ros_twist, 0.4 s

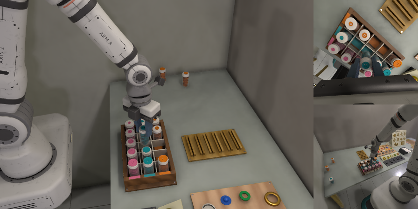R 419 16 104, 0 0 -100, 65 -76 0, 30. Base. Camera 347 -622 704, 14 78 -61, 97 -22 -5

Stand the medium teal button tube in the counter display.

twist: {linear: {x: 0.000, y: -0.001, z: -0.007}, angular: {x: 0.00, y: 0.00, z: 0.00}}
gripper: {position: 0.025}
cmd_vel: {linear: {x: 0.000, y: 0.000}, angular: {z: 0.000}}
